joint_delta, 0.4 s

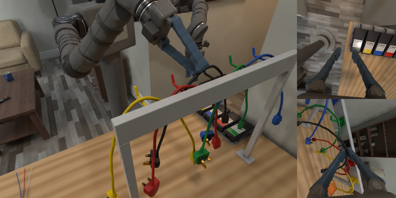R joints 79 23 -31 74 64 -102 -24, 811 -259 467, 83 3 -56, 55 -24 80, 5. L joints 100 36 -106 98 126 -95 162, 541 160 156, 0 -1 -100, 96 -28 0, 40. Camera 995 -589 659, -59 54 -60, 70 71 -5

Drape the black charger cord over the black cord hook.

R474509498512485531488525 L500500500500500500499500
